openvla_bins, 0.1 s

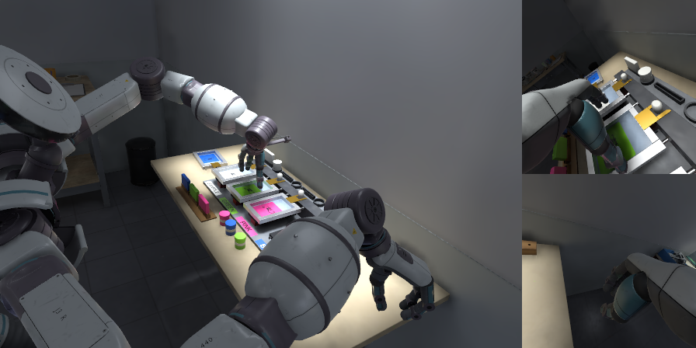R 276 272 758, -4 88 47, 97 14 -19, 26, tips 21 35 153, 34 81 154, 9 81 154. L -32 5 1393, -3 88 48, 39 45 -80, 119, tips 22 15 152, 30 -130 153, 5 -130 155. Base. Camera 1616, 4 -88 -46

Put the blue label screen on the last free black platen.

128 128 128 128 128 128 56 128 128 128 128 128 128 128 128 128 120 121 138 128 141 134 255 128 128 128 128 128 128 128 128 128 128 128 128
